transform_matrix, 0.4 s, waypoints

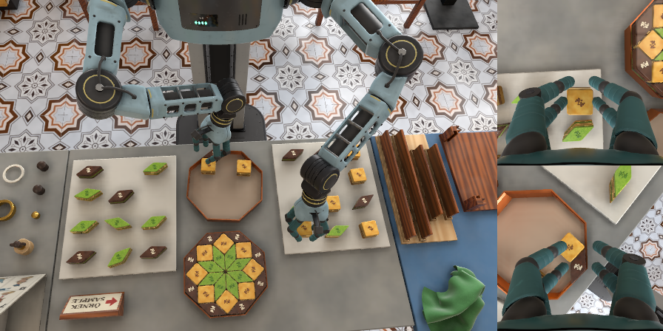R 340 -50 832, 24 -30 -92, -79 -62 0, 35, tips 19 -26 131, 19 25 131, -19 26 131, -19 -26 131. L 598 205 842, 39 -2 -92, -5 -100 0, 19, tips 19 20 129, 19 -15 128, -19 -27 131, -19 27 131. Base. Camera 823 -18 1808, -40 8 -91, 7 100 6
right matrix: 0.569 -0.787 0.237 0.340 -0.726 -0.617 -0.304 -0.050 0.386 0.001 -0.923 0.832; gripper: 0.035; thumb: 0.019 -0.026 0.131; index: 0.019 0.025 0.131; middle: -0.019 0.026 0.131; ring: -0.019 -0.026 0.131
left matrix: 0.918 -0.047 0.393 0.598 -0.043 -0.999 -0.019 0.205 0.394 0.001 -0.919 0.842; gripper: 0.019; thumb: 0.019 0.020 0.129; index: 0.019 -0.015 0.128; middle: -0.019 -0.027 0.131; ring: -0.019 0.027 0.131
base: 0.000 0.000 0.000

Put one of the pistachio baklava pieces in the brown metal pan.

right matrix: 0.604 -0.756 0.250 0.369 -0.697 -0.654 -0.294 -0.188 0.386 0.004 -0.922 0.838; gripper: 0.036; index: 0.019 0.026 0.131
left matrix: 0.918 -0.086 0.386 0.517 -0.080 -0.996 -0.032 0.074 0.387 -0.001 -0.922 0.850; gripper: 0.018; thumb: 0.019 0.019 0.129; middle: -0.019 -0.015 0.128; ring: -0.019 0.014 0.127
